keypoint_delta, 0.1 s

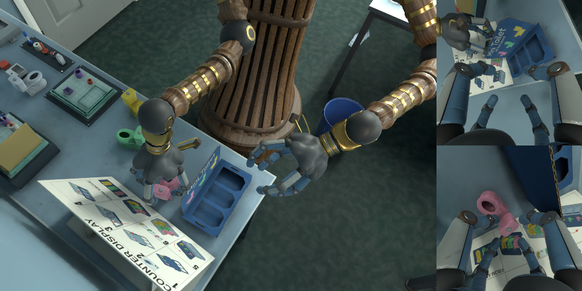R -146 905 344, -7 97 -23, -31 -24 -92, 62, tips 0 -40 179, 42 0 179, 0 42 179, -42 0 179. L 142 837 351, -79 57 -23, 14 53 84, 86, tips 0 53 179, 53 0 179, 0 -53 179, -53 0 179. Camera 1007, 2 88 47, 100 -2 0

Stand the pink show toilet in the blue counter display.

R500514500493495481506505519t500512500i488500500m500488500r512500500 L500500500t500501499i500500500m500500500r500500500
